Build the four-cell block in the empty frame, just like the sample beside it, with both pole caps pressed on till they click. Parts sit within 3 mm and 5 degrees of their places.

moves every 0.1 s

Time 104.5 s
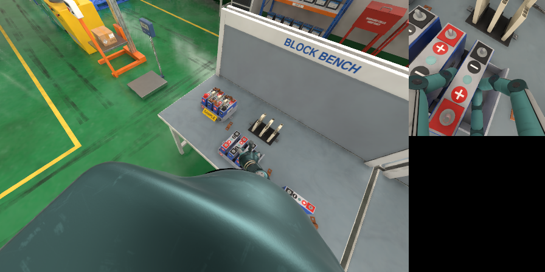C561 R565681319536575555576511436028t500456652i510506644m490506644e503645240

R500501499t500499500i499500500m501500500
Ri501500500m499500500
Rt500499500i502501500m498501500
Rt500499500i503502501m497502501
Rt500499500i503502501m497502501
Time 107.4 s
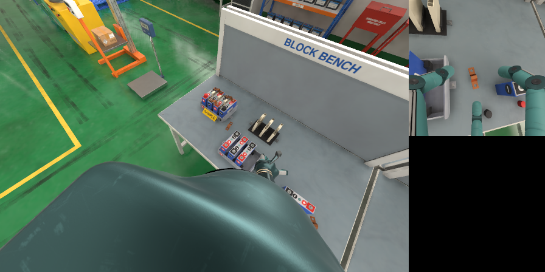C561 R585666294562575524525511404082t500450652i542524652m458524653e496644238

R521496474499520500500
R521496474500519500500
R521497474500519499500
R521497474500520499500
R521498474499520499500
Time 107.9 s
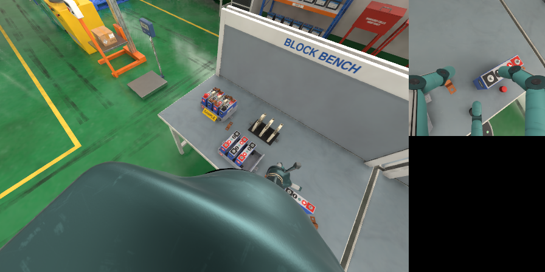C561 R597664279567575500488511401081t500451652i542524652m458524653e498644239

R522498474499520499500
R521499474500519499500
R521499474500519499500
R521500474499519500500
R521500475499518500500
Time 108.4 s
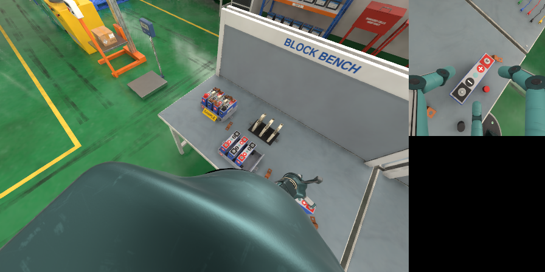C561 R608664264563574476454510412081t500451652i542524652m458524653e504645242

R517501480499515499500
R512503485500512499500
R507502492500507500500
hold
hold
hold
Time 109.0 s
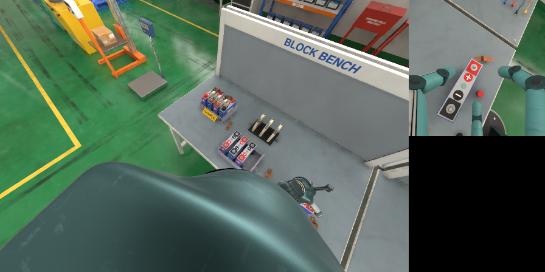C561 R613665258559574467442510419081t500451652i542524652m458524653e510645243

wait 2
R499501500
hold
R500501499
hold
R500500500
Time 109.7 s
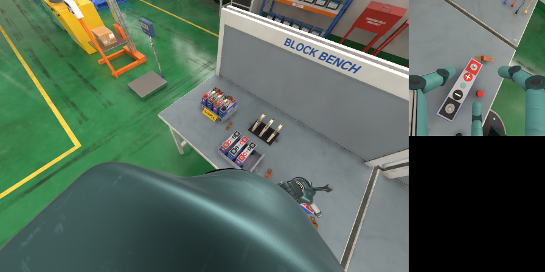C561 R613665258559574467442510419081t500451652i542524652m458524653e509645243

hold
R500506501
R499518502
R498527502500499499500
R499531501
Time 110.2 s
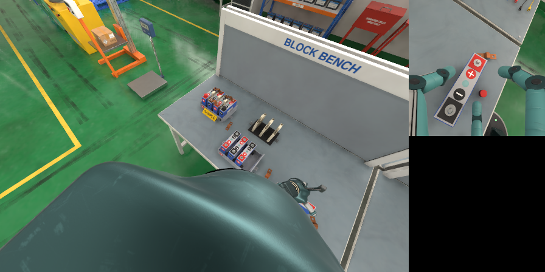C561 R612673259560573468443511419081t500451652i542524652m458524653e507645242

R500529500t500506500i495497500m505497500
R500524500t500511500i490494500m510494500
R500516500t500512500i490494500m510494500
Rt500505500i489494500m511494500
R499502500t500504499i496497499m505497499
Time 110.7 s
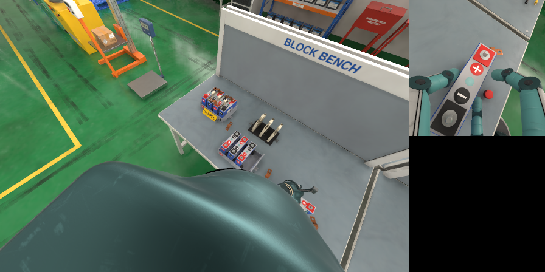C561 R613682259560573468443511419058t500459653i531518653m469518653e505645242

Rt500518495i481489492m519489492
Rt500534487i465480479m535480479
Rt500542478i458476467m541476467
Rt500543477i466480474m534481474
Rt500545477i474485479m527484478
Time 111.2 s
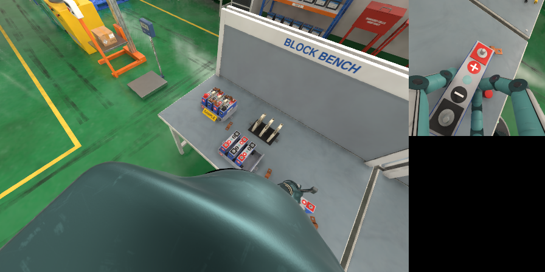C561 R612682259560573468443511419028t500456652i510506643m490506644e505645242

R500499501500500500500i480488484m521488484
Ri482488486m519488485
Ri482488486m518488485
Ri483488486m518487485
Rt500548477i483487486m518487485
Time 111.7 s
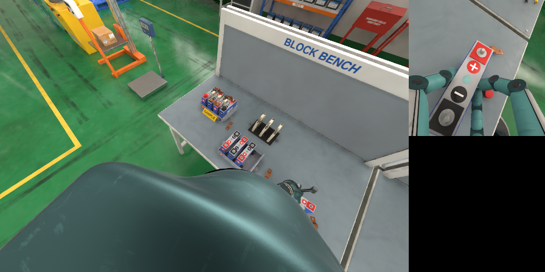C561 R612682259559573467443510419027t500456652i509505644m490506644e506645242

R499493500i483487486m517486485
R498483501500499500500i484486486m517486485
R496474506500494499500i484486485m517485484
R491472514501488498500i485486485m516485484
R484474519501483499500t500547478i486485486m515485485
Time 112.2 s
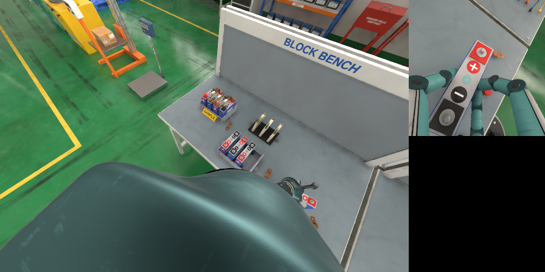C561 R609674263562574475453510412027t500456652i509505644m491505644e503645241

R481477521501481499500i486485487m514485486
R482481521501481499500i487485487m514485486
R483484521501480499500i487485487m513484486
R484485521501480499500i488485487m513484487
R483487521501481499500i489485488m512484487
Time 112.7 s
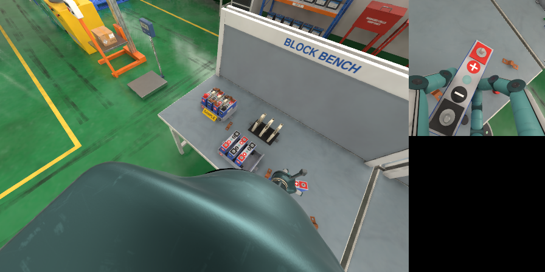C561 R600667275568574499488510401027t500456652i509505644m491505644e498645240

R482488522501481500500t500546478i489485488m512484487
R482489522501480500500i490485489m511484488
R483490522501480500500i490485489m511484488
R483491521501481500500i490484489m511484488
R483492521501481500500i491484489m510484488
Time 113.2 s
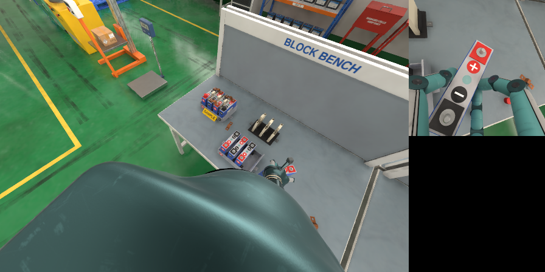C561 R591663287563574523523509403027t500456652i509505644m490505644e499645240

R483493521501480500500i491484489m510483488
R483495521501480500500i491484489m510483488
R483496521501481500500t500547478i492484490m509483489
R483497521501481500500i492484490m509483489
R483497521501481501500i493483490m508483489
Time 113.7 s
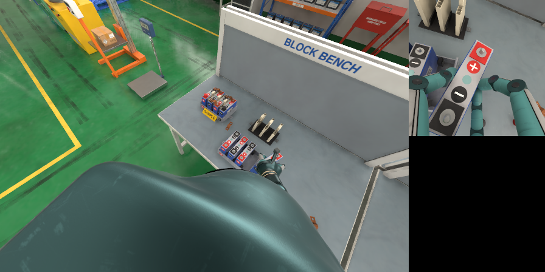C561 R582662300551574544557509418027t500456652i509505644m490505644e503645241

R484498520501481501500i493483490m508483489
R485499519501481501500i494483491m507482490
R486501516501484500500i494483491m507482490
R490505512501488500500i494483491m507482490
R493505506501493501500i495483491m506482490
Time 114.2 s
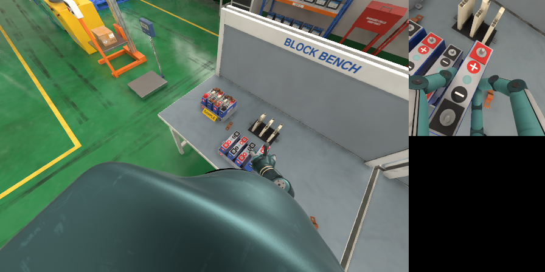C561 R575665310537574557578509438027t500456652i509505644m490506644e509645243

R497501502i495483491m506482490
Ri496483492m505482491
Ri496482492m505482491
Ri496482492m505482491
R499497498i496482492m505482491
Ri496482492m505482491
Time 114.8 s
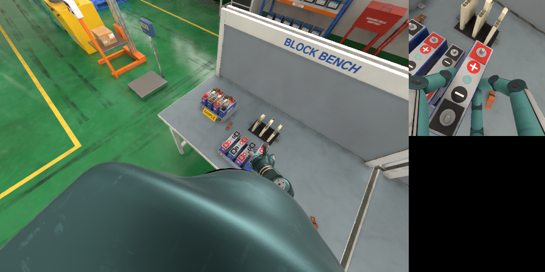C561 R575665310536574557578510438027t500456652i509505644m490506644e509645243

R498496497i496482492m505482491
R498496497501500501500i496482492m505482491
Ri496482492m505482491
Ri496482492m505482491
Ri496482492m505482491
Rt500547477i496482492m505482491
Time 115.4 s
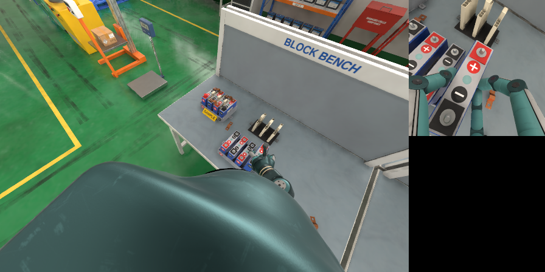C561 R575665309536574557578510438027t500456652i509505644m490506644e509645243

R500499500500502500500i496482492m505482491
R500503501499504499500i496482492m505482491
R500509500499504500500i496482492m505482491
R499514499i496482492m505482491
R499516498i496482492m505482491
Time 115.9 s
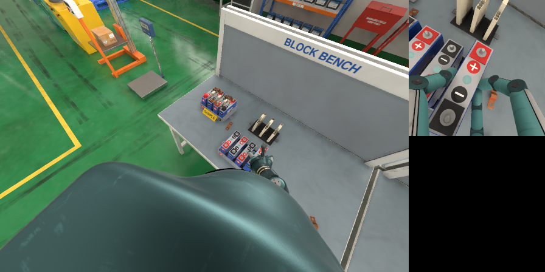C561 R575671310539575554575509435027t500456652i509505644m490506644e507645242

R500516498i496482492m505482491
R500515497502500501500i496482492m505482491
R500513497i497482492m505482491
R500512498i496482492m505482491
R500510498i497482492m505482491
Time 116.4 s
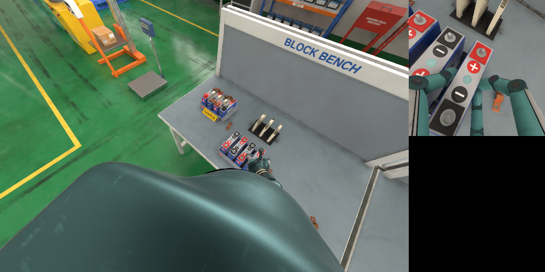C561 R576680310538574555575510435027t500456652i509505644m490506645e506645242

R499505498i496482492m505482491
R500500498i496482492m505482491
Rt500547476i495482492m506482491
Rt500548476i495482492m506481491
R500502499t500538485i494489494m507488493
Rt500514497i498496498m502495498
Rt500499500i501500500m499500500
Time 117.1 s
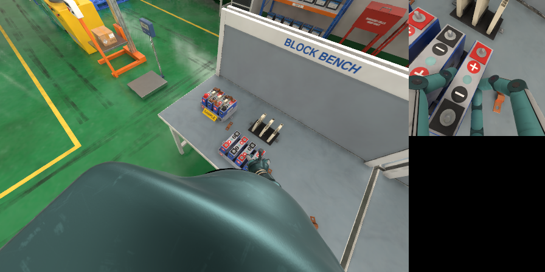C561 R576681310538573556575510435028t500455652i509505644m490506644e506645242

Rt500499500i501501500m499501500
Rt500499500i502501500m498501500
Rt500499500i503502501m497502501
Rt500496500i508505503m491505503
Rt500494500i518511506m482511506
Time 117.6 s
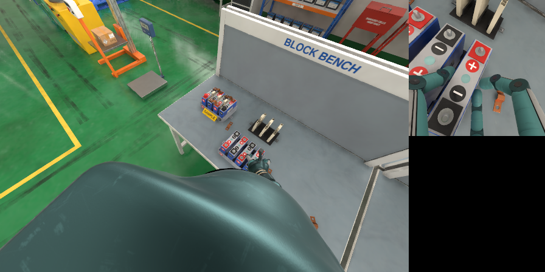C561 R576681310538574556575511435037t500450652i513507645m487508645e506645242

Ri521512506m479512506
Rt500496500i518510505m483510505
Rt500496500i511506502m489506502
Ri506503501
hold
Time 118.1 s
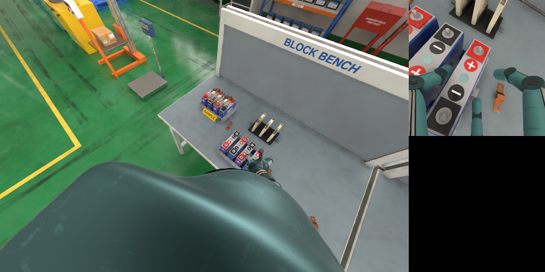C561 R576681310538574556575511435074t500447652i536521652m464521652e506645242

hold
Ri501501500m499501500
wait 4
R498490501
R498479501t500501500i498499500m502499500
R500468504t500509500i493496500m507496500
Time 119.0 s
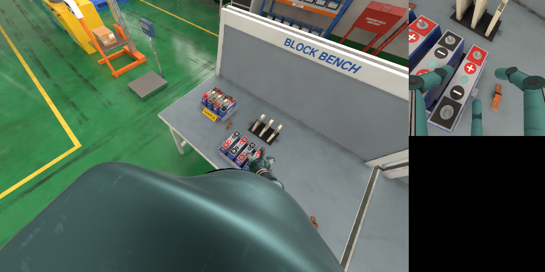C561 R576675310538574556575511435075t500448652i537521652m463521652e506645242

R502463509499500500500t500512500i490494500m510494500
R506464522498500500500t500512500
R510469536498500501500t500512500i496498500m503498500
R513479546498500501500t500502500
R513489551497500501500t500511497i485492495m515492495
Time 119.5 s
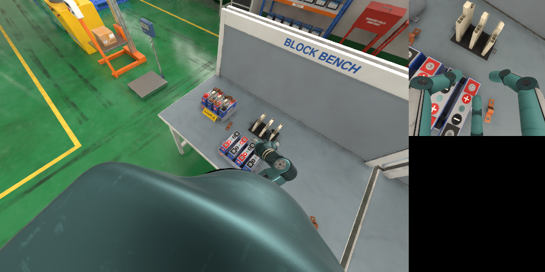C561 R580660327537577552575509434051t500463652i528516652m472516652e520644250

R513495553497500501500t500502500i499500501m501499501
R513498553498500501500t500504500i502501501
R513500552498500501500t500504500i498499500m502499500
R514500552498500501500t500502501i503502501m497502501
R514500552498500501500
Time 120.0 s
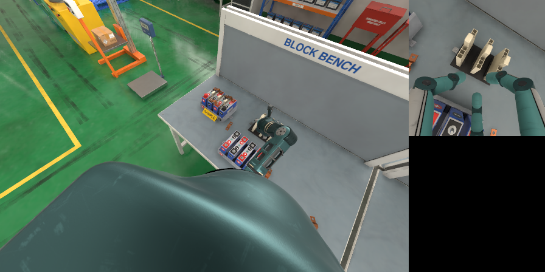C561 R588659355536580548574507433041t500470652i524514652m476514652e535636269

R514500551498500501500
R513500549498500501500m498501500
R512501545498500501500
R510503535
R507505523
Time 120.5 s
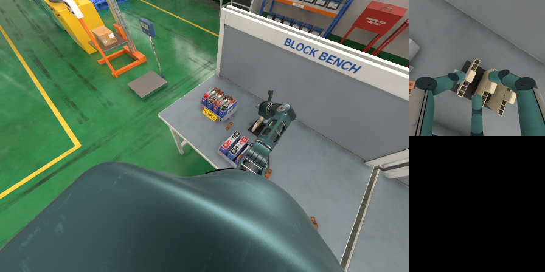C561 R593660378534582545574506433046t500469653i527516653m473516652e545621288

R504504510500500500500
hold
R500501499
hold
hold
hold
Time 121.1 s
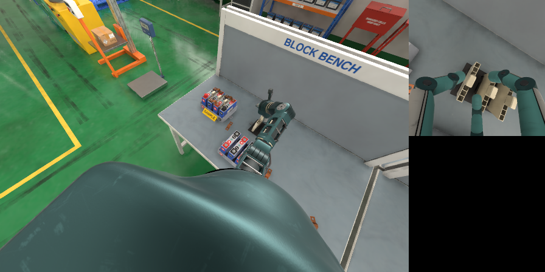C561 R594660380534582545574506433046t500469653i527516653m473516652e546619291

R501501501
hold
R501500501
hold
hold
